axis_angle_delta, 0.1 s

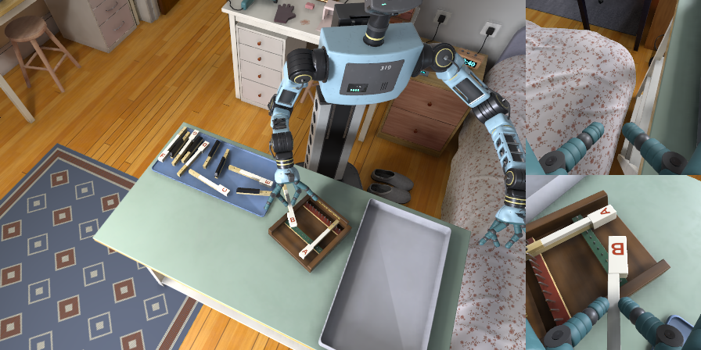R 434 -303 106, 69 8 -72, 11 -99 0, 112, tips 19 -88 118, 19 88 118, -19 12 132, -19 -12 132. L 663 367 125, 70 -15 -69, -20 -98 0, 112, tips 19 88 119, 19 -88 119, -19 -17 132, -19 17 131. Base. Camera 1061 -457 1254, -55 5 -83, 9 100 0

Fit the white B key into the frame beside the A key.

right position: 4.1 1.8 0.2; rotation: -0.01 -0.04 -1.00 12.5; thumb: 0.0 0.0 0.0; index: 0.0 0.0 0.0; middle: 0.0 -1.5 -0.6; ring: 0.0 1.5 -0.6
left position: 0.0 0.0 0.0; thumb: 0.0 0.1 0.0; index: 0.0 0.0 0.0; middle: 0.0 0.0 0.0; ring: 0.0 0.0 0.0
